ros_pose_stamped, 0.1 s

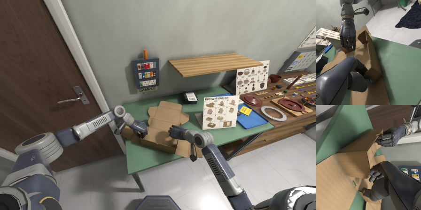R 500 -124 42, 60 -13 -79, 20 98 0, 27, tips 15 27 125, 21 72 126, 4 67 125, -12 67 122, -27 69 109. L 479 109 42, -4 0 -100, 7 100 -1, 0, tips 16 -41 124, 18 -53 125, 3 -52 124, -12 -49 121, -27 -49 109. Base. Head 0 43. Camera 115 0 667, 73 0 -68, 0 -100 0
right_pose: {position: {x: 0.5004, y: -0.1239, z: 0.0421}, orientation: {x: 0.095, y: 0.941, z: -0.034, w: 0.324}}
right_gripper: {position: 0.0273}
right_thumb: {thumb_x: 0.0149, thumb_y: 0.0271, thumb_z: 0.1247}
right_index: {index_x: 0.0207, index_y: 0.0722, index_z: 0.1262}
right_middle: {middle_x: 0.0037, middle_y: 0.0667, middle_z: 0.1251}
right_ring: {ring_x: -0.0125, ring_y: 0.0667, ring_z: 0.1216}
right_little: {little_x: -0.0275, little_y: 0.0692, little_z: 0.1094}
left_pose: {position: {x: 0.4794, y: 0.1092, z: 0.0416}, orientation: {x: -0.035, y: -0.999, z: 0.002, w: 0.019}}
left_gripper: {position: 0.0000}
left_thumb: {thumb_x: 0.0158, thumb_y: -0.0406, thumb_z: 0.1236}
left_index: {index_x: 0.0181, index_y: -0.0530, index_z: 0.1250}
left_middle: {middle_x: 0.0035, middle_y: -0.0516, middle_z: 0.1241}
left_ring: {ring_x: -0.0125, ring_y: -0.0493, ring_z: 0.1211}
left_little: {little_x: -0.0273, little_y: -0.0490, little_z: 0.1090}
base: {forward: 0.0000, left: 0.0000, turn_left: 0.000}
head: {pan: -0.001, tilt: 0.749}

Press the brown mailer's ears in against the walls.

right_pose: {position: {x: 0.4957, y: -0.1359, z: 0.0615}, orientation: {x: 0.132, y: 0.954, z: -0.034, w: 0.266}}
right_gripper: {position: 0.0248}
right_thumb: {thumb_x: 0.0149, thumb_y: 0.0273, thumb_z: 0.1247}
right_index: {index_x: 0.0207, index_y: 0.0667, index_z: 0.1252}
right_middle: {middle_x: 0.0037, middle_y: 0.0668, middle_z: 0.1251}
right_ring: {ring_x: -0.0124, ring_y: 0.0669, ring_z: 0.1216}
right_little: {little_x: -0.0273, little_y: 0.0689, little_z: 0.1087}
left_pose: {position: {x: 0.4800, y: 0.1096, z: 0.0396}, orientation: {x: -0.034, y: -0.999, z: 0.001, w: 0.018}}
left_thumb: {thumb_x: 0.0148, thumb_y: -0.0667, thumb_z: 0.1106}
left_index: {index_x: 0.0194, index_y: -0.0349, index_z: 0.1169}
left_middle: {middle_x: 0.0042, middle_y: -0.0456, middle_z: 0.1210}
left_ring: {ring_x: -0.0117, ring_y: -0.0483, ring_z: 0.1210}
left_little: {little_x: -0.0280, little_y: -0.0495, little_z: 0.1089}
base: {forward: -0.0001, left: -0.0002, turn_left: 0.000}
